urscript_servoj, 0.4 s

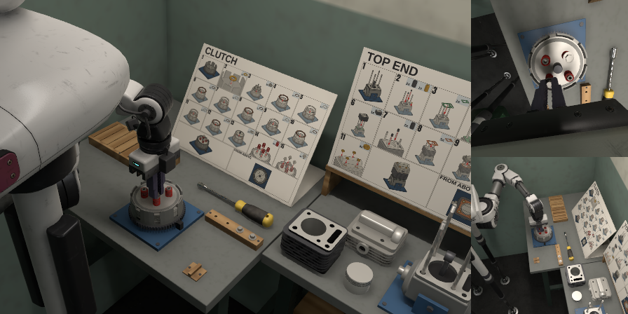R joints -68 95 89 144 -94 -86 -158, 525 -22 908, -1 0 -100, 99 -15 -1, 9. Torso joints 639. Base. Camera -182 -522 1643, 74 33 -59, 45 -89 6
servoj([-1.1821, 1.6656, 1.5598, 2.5194, -1.6409, -1.5047, -2.7589])
rq_move(233)
set_torso([0.639])
set_base([0.000, 0.000, 0.0000])

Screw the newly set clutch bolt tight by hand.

servoj([-1.1811, 1.6496, 1.5545, 2.5205, -1.6339, -1.5221, -2.4376])
rq_move(255)
